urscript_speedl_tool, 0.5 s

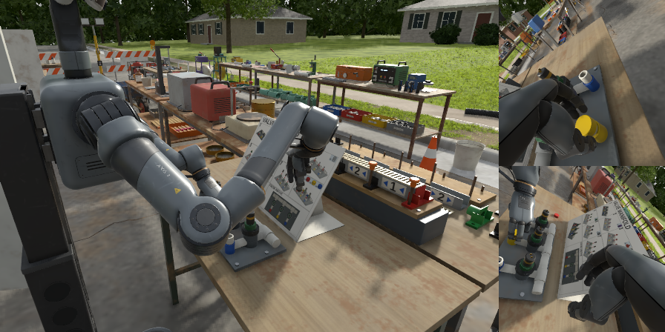R 134 388 798, -1 100 0, -12 0 99, 37, tips 16 20 123, 26 74 124, 6 74 125, -13 40 66. L -132 584 932, 0 100 1, -78 0 63, 41, tips 17 -19 124, 26 -76 125, 6 -76 125, -13 -41 63. Base. Camera 665, 0 39 92, 100 0 0

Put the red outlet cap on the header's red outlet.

speedl(in_tool([0.000, 0.000, 0.000, 0.00, 0.00, 0.00]), a=5) # right
rq_move(155) # right
set_thumb([0.000, 0.000, 0.000]) # right
set_index([0.000, 0.000, 0.000]) # right
set_middle([0.000, 0.000, 0.000]) # right
set_ring([0.000, 0.000, 0.000]) # right
speedl(in_tool([-0.015, 0.107, -0.082, 0.00, 0.00, -0.09]), a=5) # left
rq_move(131) # left
set_thumb([0.000, 0.000, 0.000]) # left
set_index([0.000, 0.000, 0.000]) # left
set_middle([0.000, 0.000, 0.000]) # left
set_ring([0.000, 0.001, 0.005]) # left
set_base([0.000, 0.000, 0.000])
